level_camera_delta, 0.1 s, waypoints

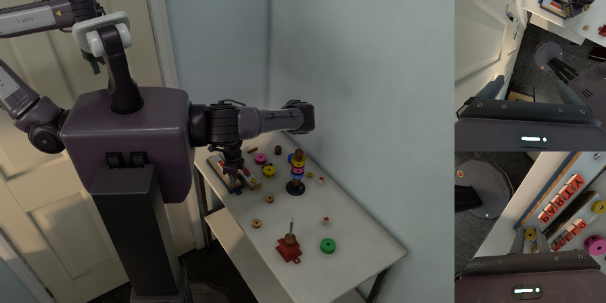R -34 1174 1075, 0 100 0, 30 0 95, 24. L -409 642 1034, 0 100 0, 70 0 -71, 110. Base. Camera 1227, -4 69 73, 100 5 0

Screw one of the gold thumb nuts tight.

R500500500500555500477 L500500499500500500500 B500500500
